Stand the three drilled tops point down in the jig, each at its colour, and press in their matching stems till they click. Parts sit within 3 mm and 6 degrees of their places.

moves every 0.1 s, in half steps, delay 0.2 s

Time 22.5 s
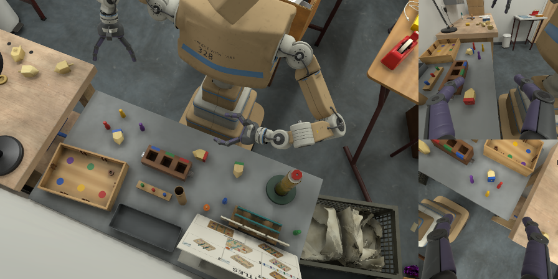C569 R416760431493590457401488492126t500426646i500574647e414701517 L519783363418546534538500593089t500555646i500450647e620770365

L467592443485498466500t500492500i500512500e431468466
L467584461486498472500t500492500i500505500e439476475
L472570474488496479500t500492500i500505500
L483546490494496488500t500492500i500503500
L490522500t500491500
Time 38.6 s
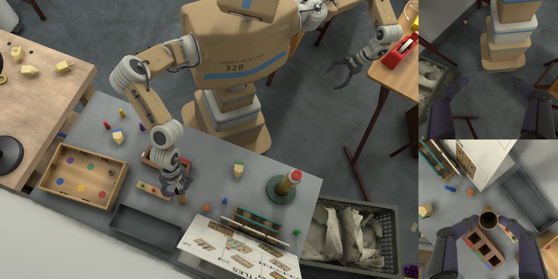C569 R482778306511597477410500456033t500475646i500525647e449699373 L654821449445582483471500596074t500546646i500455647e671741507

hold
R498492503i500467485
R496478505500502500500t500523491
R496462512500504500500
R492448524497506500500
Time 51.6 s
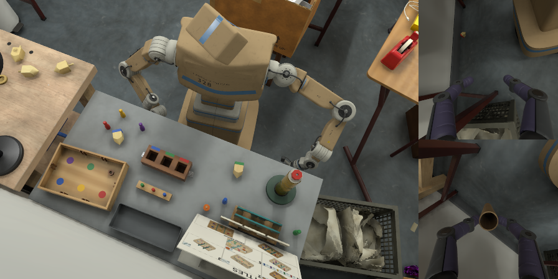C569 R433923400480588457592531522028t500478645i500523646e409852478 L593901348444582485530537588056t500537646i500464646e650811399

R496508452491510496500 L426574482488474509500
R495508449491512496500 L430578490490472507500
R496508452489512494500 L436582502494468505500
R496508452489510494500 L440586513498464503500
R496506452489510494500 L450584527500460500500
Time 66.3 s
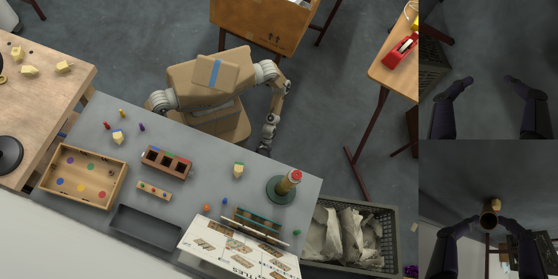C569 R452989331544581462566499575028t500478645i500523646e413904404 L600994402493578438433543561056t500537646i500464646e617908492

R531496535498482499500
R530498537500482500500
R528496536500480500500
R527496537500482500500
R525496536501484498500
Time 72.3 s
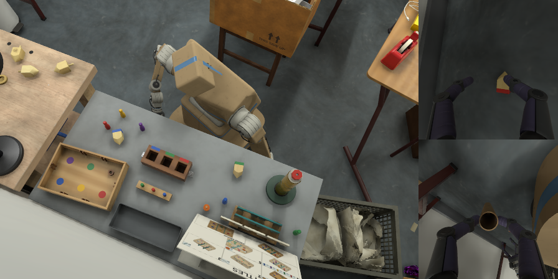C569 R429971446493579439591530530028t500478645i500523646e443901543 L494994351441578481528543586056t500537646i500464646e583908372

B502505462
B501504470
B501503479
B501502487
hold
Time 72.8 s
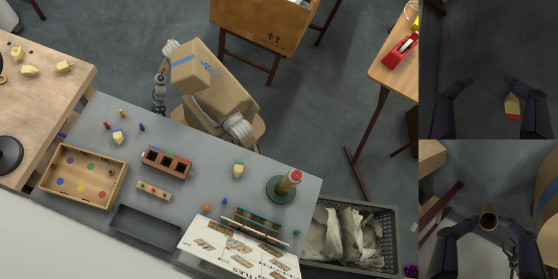C569 R428972456486579440594530518028t500478645i500523646e455901551 L481994353439578488539543582056t500537646i500464646e571908363

hold
L503496500501500498500t500499500i500501500
L518496496508498493500t500497500i500505500
L538498489517496488500t500490499i500514498
L565502483524494481500t500496499i500506499
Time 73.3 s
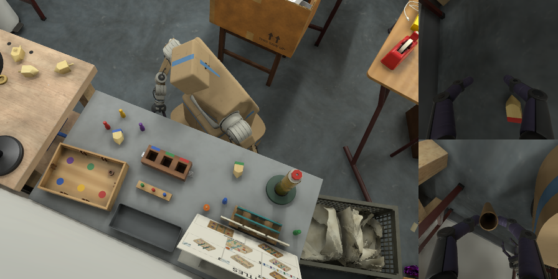C569 R428972457485579441594530517028t500478645i500523646e456901551 L482994353441581491540538583052t500535646i500466646e571907361

L584506478528494476500t500501500i500497500
L592518476529492474500
L588532476529492474500i500494501
L565544483525494476500
L537548490519496481500
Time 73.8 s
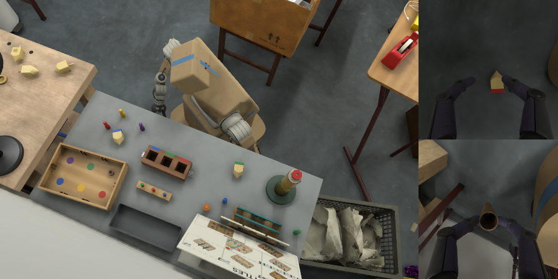C569 R428972457485579441594530517028t500478645i500523646e456901551 L502999348457590507540512591051t500534646i500467646e575901353

L515538496511496488500
L504522501
L499508502
hold
hold
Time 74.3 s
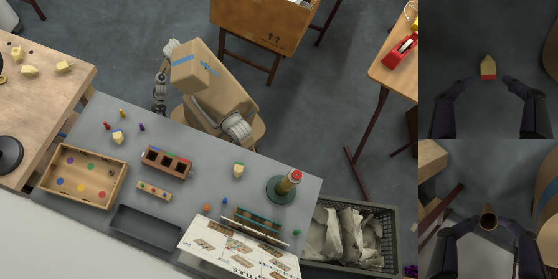C569 R428971457485579441594530517028t500478645i500523646e456901551 L506999347465593514538500593052t500534646i500466646e568903352

hold
L499522502
L495546504
L491558506
L490550503498500499500
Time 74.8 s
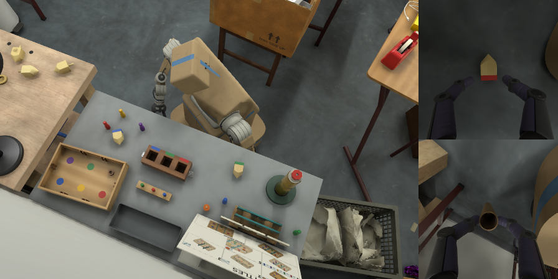C569 R428972457485579441594530517028t500478645i500523646e456901551 L506999348465593514538500593052t500534646i500466646e564906354

L493536502
L496520502
L499508502
hold
hold
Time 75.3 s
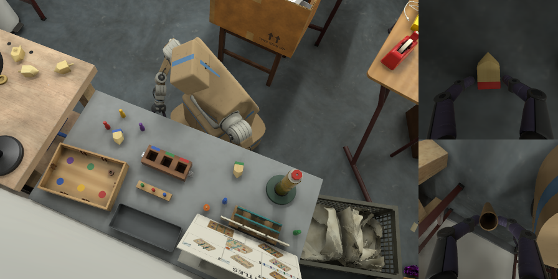C569 R428972457485579441594530517028t500478645i500523646e456901551 L504999348465593514538500593052t500534646i500466646e553909357

hold
Lt500489500i500511500
Lt500494499i500508499
Lt500497500i500503500
Lt500495500i500505500
Lt500496501
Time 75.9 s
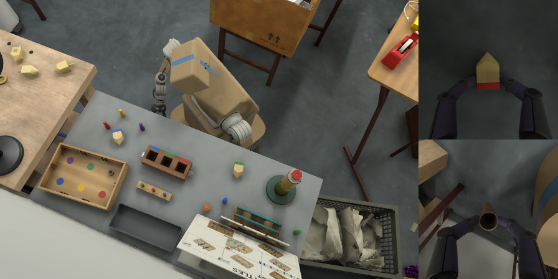C569 R428972457485579441594530517028t500478645i500523646e456901551 L505999348466593514538500593038t500528645i500473646e553909357

hold
Lt500495498i500507498
Lt500486495i500520493
Lt500478491i500531487
Li500532486
L500490500t500478491i500533485
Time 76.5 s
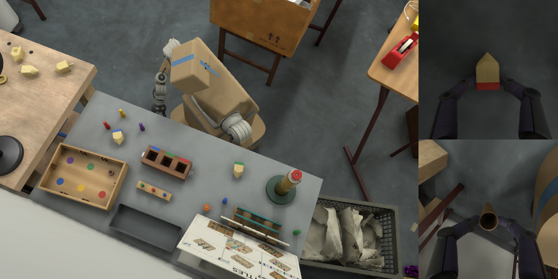C569 R428972457485579441594530517028t500478645i500523646e456901551 L505999348466593514538500593033t500525646i500475646e553909357

L500478500t500477491i500534485
L501462498i500533485
L501448498499502502500
L514446491495510504500
L534456478487520508500e556466474
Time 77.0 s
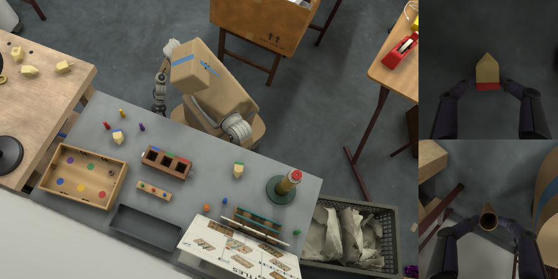C569 R428972457485579441594530517028t500478645i500523646e456901551 L505999348466593514538500593032t500524645i500476646e561907355

L547464473483528512500
L549466481482530514500
L546462495482532514500
L541460508483532512500
L537460517486532512500
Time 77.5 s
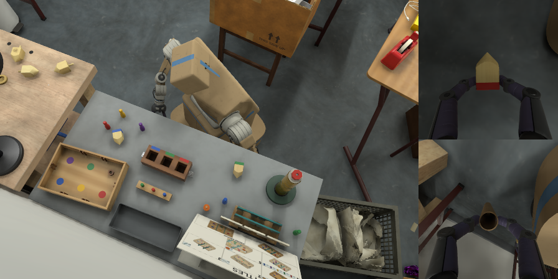C569 R428972457485579441594530517028t500478645i500523646e456901551 L514999344461591509555515582032t500524645i500476646e576898350

L532460524486532512500
L529458531485532514500
L527456535484532515500
L525458533483528512500
L521464525483522510500
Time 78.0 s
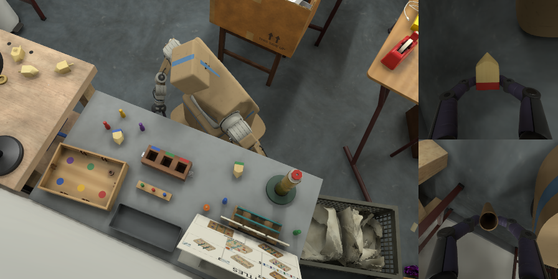C569 R428971457485579441594530517028t500478645i500523646e456901551 L522996349454588509573532560032t500524645i500476646e588887348

L517474518487516508500
L510484510491510506500
L504490505
L503496502
hold
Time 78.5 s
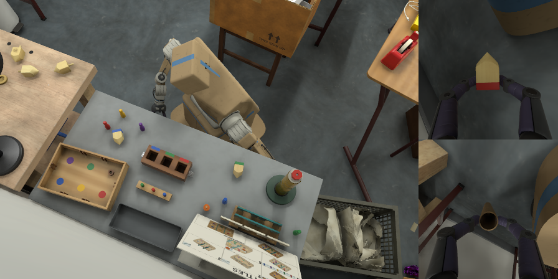C569 R428972457485579441594530517028t500478645i500523646e456901551 L526989354449586507579543543032t500524645i500476646e593881348

hold
hold
L500496500 B500499503
B500497514
B500493531
B500489547
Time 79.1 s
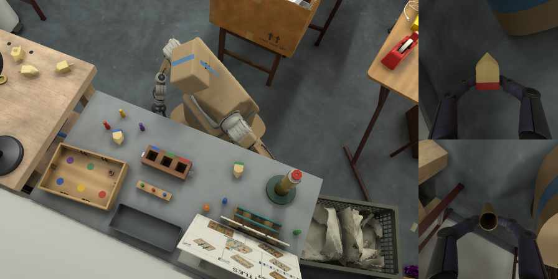C569 R428971456486579440594530518028t500478645i500523646e454901550 L527989354449586506579544544032t500524645i500476646e594881349

B500486560
B500485569
B500484572
B500484572
B500485566
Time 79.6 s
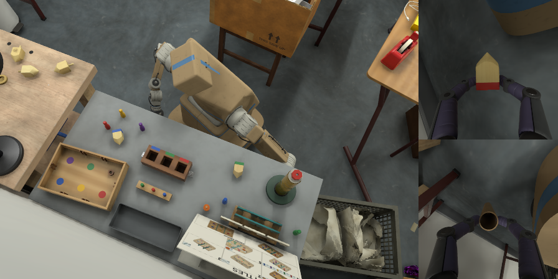C569 R427971440499579439587530538028t500478645i500523646e433901539 L547989363449586495567543560032t500524645i500476646e613881372

B499487557
B499490545
B500494529
hold
hold
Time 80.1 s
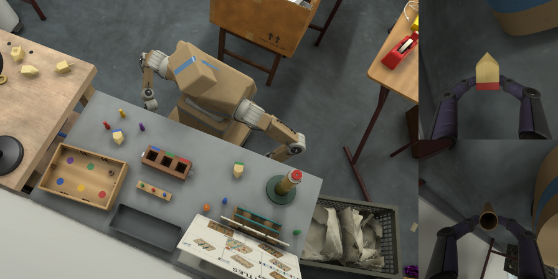C569 R429971428510579440579530553028t500478645i500523646e417901525 L561989373451586486556544571032t500524645i500476646e624881394

hold
B500500500
R500496500 L500494500
R500490500e497494498 L500490500e500496503
R498482499e492486497 L498484499e501490506
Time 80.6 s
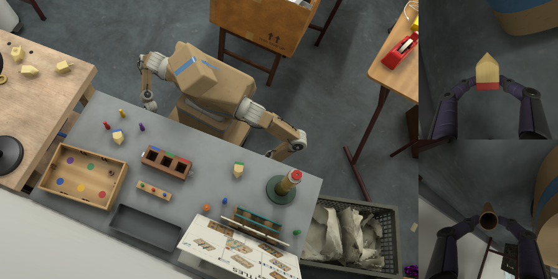C569 R430971427511579440579530554028t500478645i500523646e417901525 L562989373451586485555544572032t500524645i500476646e625881395

R498476499e492478497 L498476499e501484508
R500470500e492472497 L501468498e501476508
R500462500e494464498 L500462500499500502500e501470508
R500458500e494460498 L498458499e501466508
R500452500e493456500 L500452500e502460507
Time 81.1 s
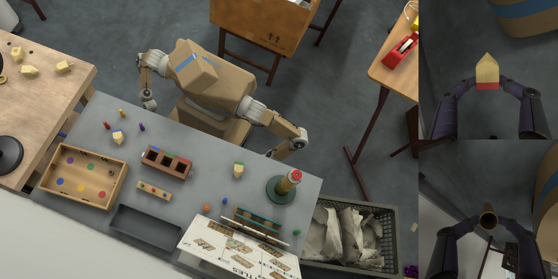C569 R429965426510579439579531553028t500478645i500523646e415895524 L561982373450585485554544571032t500524645i500476646e625876396

R500448500499500502500e490454500 L500446500e505456506
R500446500e490454500 L500444500e505454506
R499450502e493456500 L500450500e504458505
R499454502e496458499 L500454500e501460506
R502458501e497458498 L500456503e500464507
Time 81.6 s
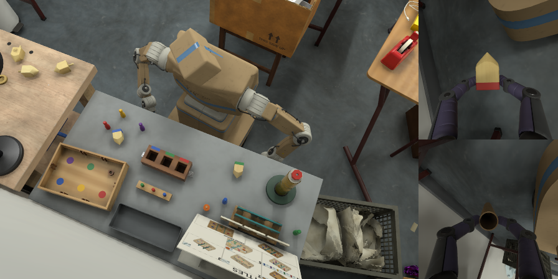C569 R429952426510579439579532553028t500478645i500523646e413884524 L561970372450585485554545571032t500524645i500476646e626864398

R502454501e497456498 L499452502e502460507
R500450500e497456498 L500450500e501458506
R499450502e497456498 L500450500e501458506
R499454502e498456499 L500454500e500462507
R502456501e498458499 L499456502e500462507
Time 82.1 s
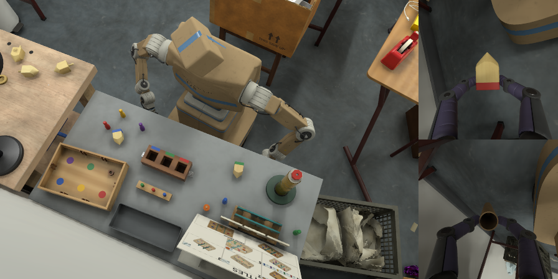C569 R429940426510579439579532553028t500478645i500523646e412872524 L561958372450585485554545571032t500524645i500476646e627854400

R502456501e497458498 L500456503e501462506
R500456500e497458498 L500454503e501460506
R499458502e498458499 L502456501e499462504
R499456502e500458497 L500456500e499462504
R500452503e497456498 L500452500e501460506
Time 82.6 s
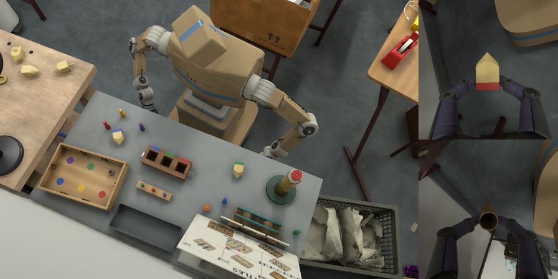C569 R429930426510579439579532553028t500478645i500523646e412861524 L561947373450585485554544571032t500524645i500476646e627844402

R502452501e497456498 L500452500e501460506
R500454500e497456498 L500454500e499460504
R500458500e500458497 L500458503e499462504
R500458503e500458497 L500456503e499462504
R500456503e500456500 L499454502e499460504
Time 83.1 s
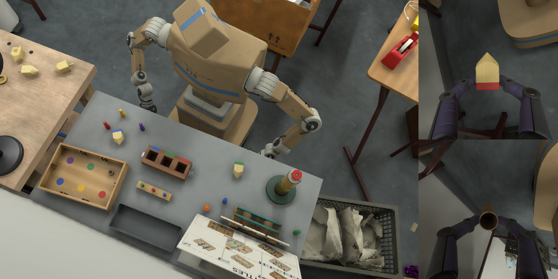C569 R429919426510579439579532553028t500478645i500523646e412850524 L561936373450585485554544571032t500524645i500476646e627834403

R500454503e498456499 L500452500e499460504
R500454500e498456499 L502454501e499460504
R500452500e497456498 L502454501e500458503
R502454501e498456499 L500454503e499460504
R500454503501500498500e498456499 L502454501e499460504
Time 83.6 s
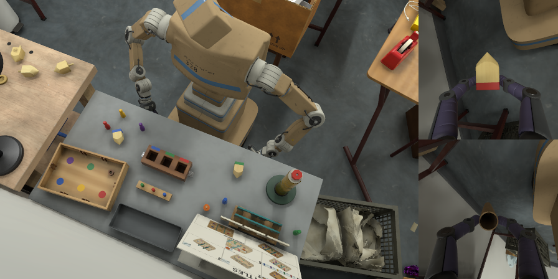C569 R429907426510579439579532553028t500478645i500523646e411838524 L561925373450585485554544571032t500524645i500476646e627823404

R500454503e498456499 L502454501e499460504
R500454500e498456499 L500454500e499460504
R502458501e498456499 L499456502e499462504
R500456500e498456499 L499454502e499460504
R499454502e498456499 L500454503e500460503
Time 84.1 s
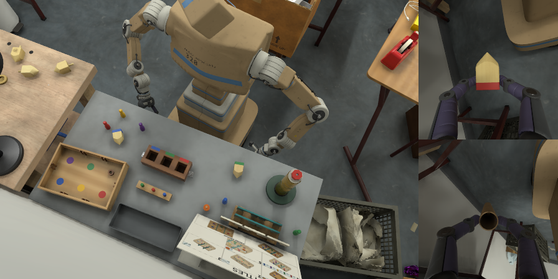C569 R429896426510579439579531553028t500478645i500523646e411827523 L561914373450585485554544571032t500524645i500476646e627812406

R500456503e498456499 L500456503e500460503
R500456503e498454499 L500454503e499460504
R502454501e498454499 L500454503501500498500e499460504
R500454500e498454499 L502454501e499460504
R499454502e497454498 L502454501e499458504
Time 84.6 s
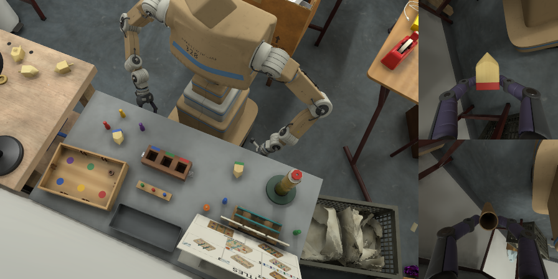C569 R429884426510579439579531553028t500478645i500523646e411815523 L561901373451586485554544572032t500524645i500476646e627802407

R500454503i500466484e497454498 L502454501e499458504
R500458503e498456499 L500458503e499462504
R500464503e500458497 L499462502e496466505
R500470500e501462496 L499468502e494472505
R502476501e500472497 L502476501e496480505
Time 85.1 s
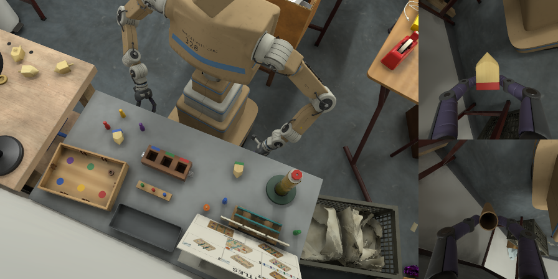C569 R429875427510579440579531553027t500478645i500522646e410804523 L561892373451586485554544572032t500524645i500476646e627792408

R500484503e498482499 L502484501e499488504
R500490503 L500490503e500496503
hold
hold
hold
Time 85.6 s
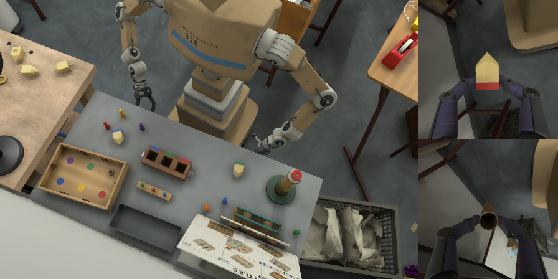C569 R430872427510579440579531553027t500478645i500522646e410800523 L562889373451586485555544572032t500524645i500476646e626789409

R495482521500492503500 L480482513496512505500
R491468543502484507500 L460464527493526510500
R484456568504476511500 L440440540488542516500
R480450585509470512500 L431422546485554521500
R472448591511464508500 L432412544481556523500
R466444589514462508500 L436402540479556525500
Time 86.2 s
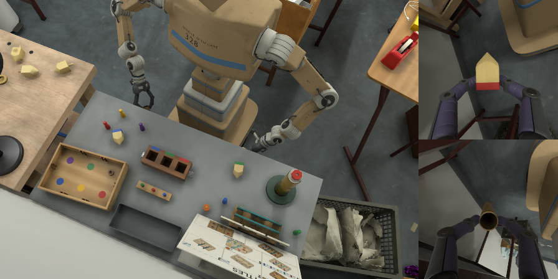C569 R427865437513581443570534564027t500478645i500522646e401788530 L552880379442581492565552556032t500524645i500476646e628785407

R459436582514460508500 L442392534477556528500
R454430573514462511500 L450388527476554529500
R446422559513462512500 L458384523473554530500
R443416547512462514500 L463380523471554529500
R442412532509464514500 L471380519470552527500
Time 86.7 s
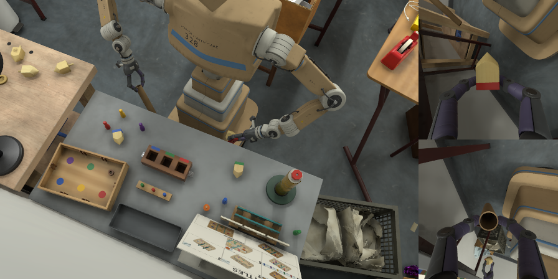C569 R417850458521589459542530586027t500478645i500522646e388758534 L536854388426566509567574509032t500524645i500476646e631775400

R441404523507466518500 L474376515467554531500
R445404514506468519500 L477378511466552529500
R448400506503468520500 L478376503459552529500
R452398501502468521500 L470384483450550530500
R458398496499470522500 L460398460449544532500
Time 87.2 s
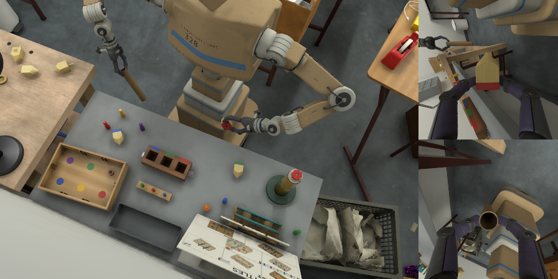C569 R401824464516594471506528596027t500478645i500522646e387734533 L528820393420552530535581453032t500524645i500476646e632760391

R463394493498470523500 L441422439451534533500
R470392490498470523500 L422450427458524533500
R477390488497468525500 L406470425462522531500
R482390487495468524500 L399480428464524528500
R488392489495470524500 L400486431465524524500
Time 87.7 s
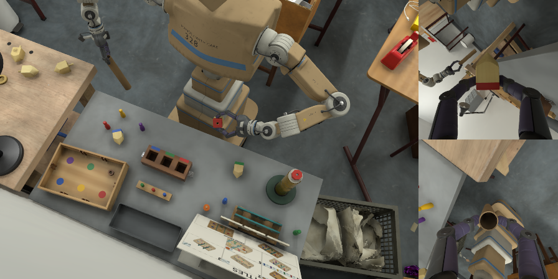C569 R392800462505596473477528593027t500478645i500522646e393716534 L514803379417544534500560420032t500524645i500476646e618774382

R494388491494468525500 L400486426461524523500
R503386492493468527500 L412478414455524521500
R509390494494468528500 L430470406453520520500
R516388495493466530500 L450456396452514521500
R522392497495466531500 L467454396456510522500
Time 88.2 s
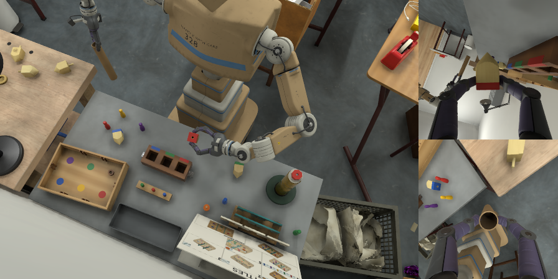C569 R390773459491594467447523581027t500478645i500522646e404702538 L490799359417539539470527409032t500524645i500476646e588772366

R524406501494470528500 L479486415472504514500
R523426502496476522500 L482526440488500506500
R516452502498484513500 L489538464
R509472502498492506500 L496524482
L502510494498496499500
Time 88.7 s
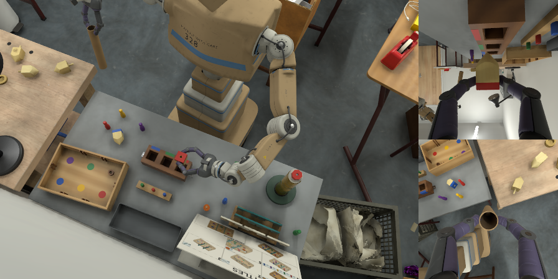C569 R394749459478589459424510564027t500478645i500522646e416695543 L481797339415537537461500408032t500524645i500476646e570760360

R503494502
R503498502500500500500
L502498501
R502498501
hold
